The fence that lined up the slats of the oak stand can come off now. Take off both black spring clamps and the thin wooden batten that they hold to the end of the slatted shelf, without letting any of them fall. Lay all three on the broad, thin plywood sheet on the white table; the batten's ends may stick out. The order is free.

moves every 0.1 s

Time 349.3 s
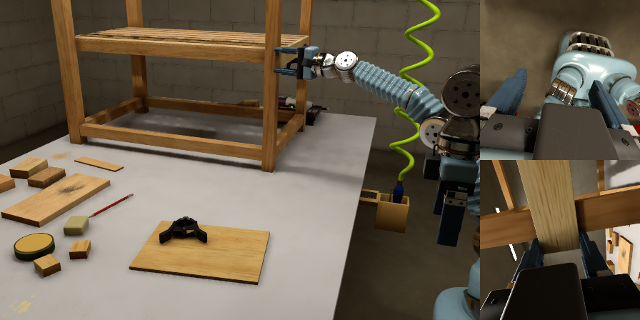C521 R527555615413500550500600500053e633585536 L587594421500600500531500595094e644576383

R501499500500500500460
R501499500500500500460
R501499500500500500490
R501499499500500500490
R500499498500500500490
R499499495
R498499492
R497498488
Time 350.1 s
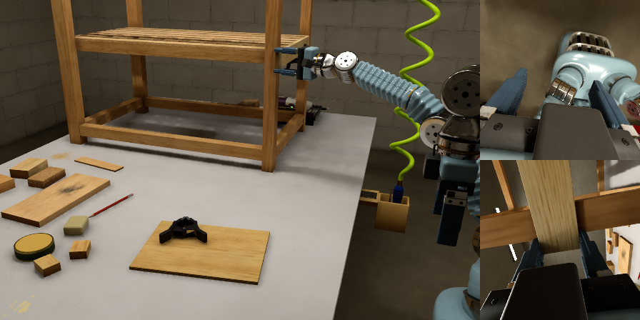C521 R527556615413500550500600501054e634585536 L587594421500600500531500595094e644576383

R495497483499499500500
R493495478
R491494472
R491494471
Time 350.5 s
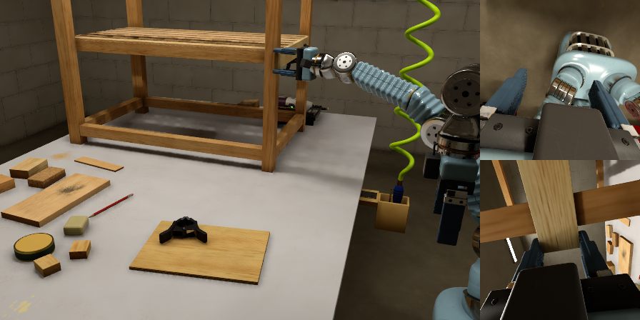C521 R526555612414500551500600500053e633584533 L587593422500600500531500595094e644577383

R491494472
R491494472
R491495472
R492495474
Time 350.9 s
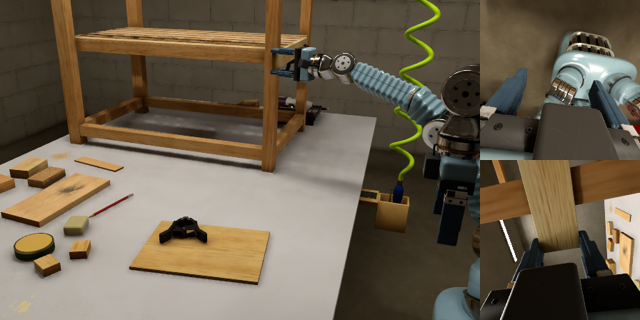C521 R524555605414500551500600499054e632584528 L587593422500600500531500595094e644577383

R493496478
R495496483
hold
hold
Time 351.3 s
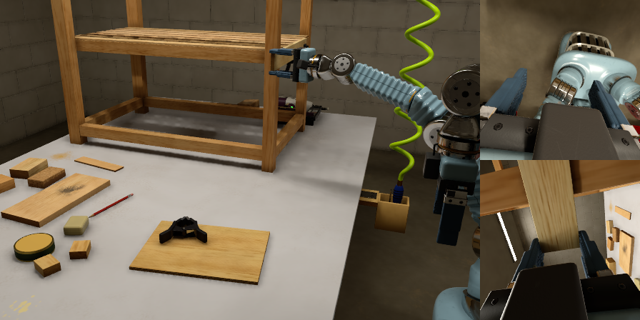C521 R523555603414500552500600499054e632583526 L587593422500600500531500595094e644577383

R497496488500497499500
R497497488499497497500
R498499490499497495500
R499501491498497493500
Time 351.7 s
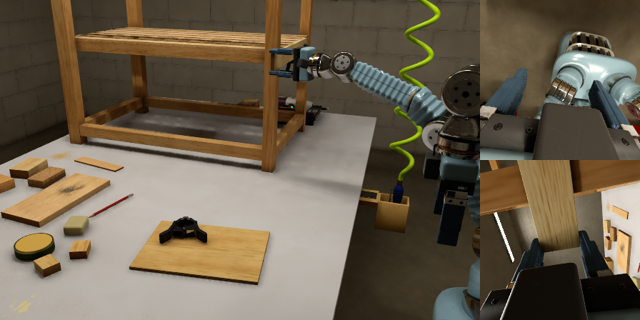C521 R523555602414503551503600499054e631584526 L587594421500600500531500595094e644577383

R500502493497497492500
R502503495496498491500
R503504496496498491500
R504504498497499491500
